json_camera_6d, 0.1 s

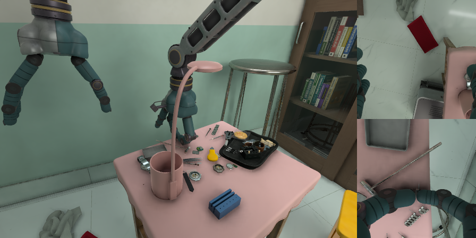R 3 88 792, -3 87 49, -50 -43 75, 1, tips 0 -17 206, 37 146 221, 0 12 210, -37 153 216. L -341 -35 544, -14 91 39, 85 -10 52, 202, tips 0 119 232, 37 -117 235, 0 -117 234, -37 -117 235. Camera 444, 1 -89 -46
{"right": {"position": [0.003, 0.088, 0.792], "rotation": [-0.867, 0.221, -0.447, -0.498, -0.434, 0.751], "gripper": 0.001, "thumb": [0.000, -0.017, 0.206], "index": [0.037, 0.146, 0.221], "middle": [0.000, 0.012, 0.210], "ring": [-0.037, 0.153, 0.216]}, "left": {"position": [-0.341, -0.035, 0.544], "rotation": [-0.509, -0.406, 0.759, 0.850, -0.097, 0.518], "gripper": 0.202, "thumb": [0.000, 0.119, 0.232], "index": [0.037, -0.117, 0.235], "middle": [0.000, -0.117, 0.234], "ring": [-0.037, -0.117, 0.235]}}

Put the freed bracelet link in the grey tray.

{"right": {"position": [0.003, 0.090, 0.793], "rotation": [-0.867, 0.221, -0.447, -0.498, -0.436, 0.750], "gripper": 0.000, "thumb": [0.000, -0.015, 0.207], "index": [0.037, 0.148, 0.220], "middle": [0.000, 0.008, 0.208], "ring": [-0.037, 0.142, 0.223]}, "left": {"position": [-0.341, -0.035, 0.544], "rotation": [-0.508, -0.406, 0.759, 0.850, -0.096, 0.518], "gripper": 0.202, "thumb": [0.000, 0.119, 0.232], "index": [0.037, -0.117, 0.234], "middle": [0.000, -0.116, 0.234], "ring": [-0.037, -0.116, 0.234]}}
